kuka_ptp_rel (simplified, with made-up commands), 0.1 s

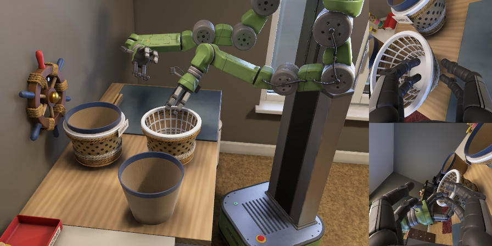R joints 25 24 56 5 142 -142 113, 593 -181 1088, 9 100 -4, 45 -7 -89, 58, tips 19 -39 147, 18 35 146, -18 35 146, -18 -35 146. L joints -46 -18 80 43 -7 -99 141, 538 -57 960, 66 19 -73, -23 -87 -44, 40, tips 19 28 146, 18 -28 147, -18 -27 147, -18 28 147. Torso joints 720. Base. Camera 933 1034 1613, -32 -79 -53, -93 37 2

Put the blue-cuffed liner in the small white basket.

R: GRIP(60.7)
L: PTP_REL {A1 -0.48, A2 1.21, A3 1.52, A4 -0.39, A5 1.29, A6 -2.93, A7 0.29}
L: GRIP(40.1)
